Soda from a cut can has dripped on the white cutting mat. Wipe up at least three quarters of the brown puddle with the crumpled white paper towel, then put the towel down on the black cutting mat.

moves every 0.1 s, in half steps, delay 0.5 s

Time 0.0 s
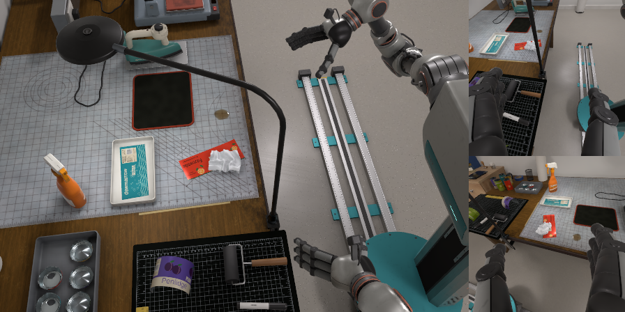C556 R550740503422548459454502589126t500425645i523574647m500574647r477574647e639781544 L552746358473555579596512524126t500576645i523426647m500426647r477426647e606778277

hold
R484510498501500499500t500506500i500494500m500494500r500494500
R460526494504502496500t500510500i500490500m500490500r500490500
R438542488506504492500t500508503i500496501m500496501r500496501
R422552483507504490500t500500499i500500499m500500499r500500499
R417558477509504492500t500501499i500497499m500497499r500497499
R417562472509504492500t500501498i500497499m500497499r500497499
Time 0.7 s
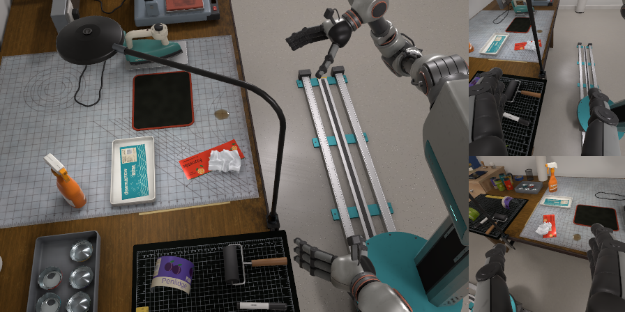C556 R549741503423548459455502589126t500426645i523573647m500573647r477573647e638781544 L552746358473555579596512524126t500576645i523426647m500426647r477426647e606778277

R421562465507504493500t500503499i500496500m500496500r500496500
R424564459507504493500t500505501i500497501m500497501r500497501
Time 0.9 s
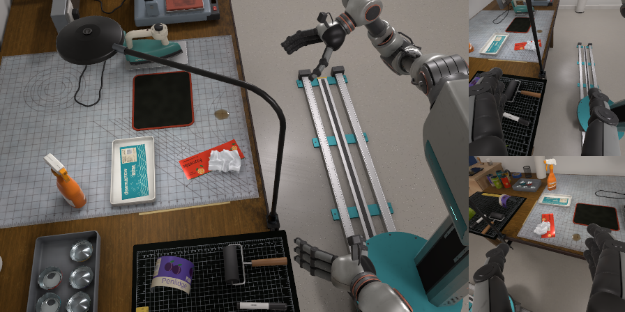C556 R543745502424552461456501590116t500432646i523566647m500566647r477566647e636778545 L552746358473556579596512524126t500576645i523426647m500426647r477426647e606778277

R430566454509506492500t500518503i500490502m500490502r500490502e436460509
R436568451509506492500t500502500i500499500m500499500r500499500e427480493
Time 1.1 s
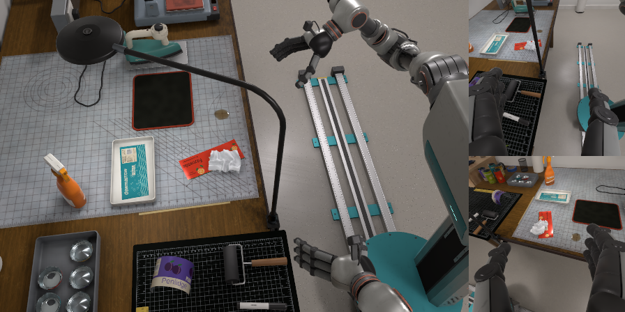C556 R533752499425556464457500590118t500432646i523567647m500567647r477567647e633775548 L552746358473556579596512524126t500576645i523426647m500426647r477426647e606778277

R441568445507504490500t500510502i500494501m500494501r500494501e420510475
R443570441509504489500t500493498i500505499m500505499r500505499e417536455
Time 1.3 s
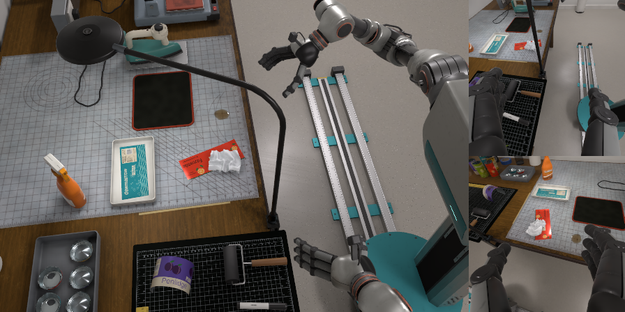C556 R525759496427559467458499591113t500433645i523564646m500564647r477564647e627770550 L552746358473556579596512524126t500576645i523426647m500426647r477426647e606778277

R447572437510506490500e420548441
R453572434510506490500e426552432
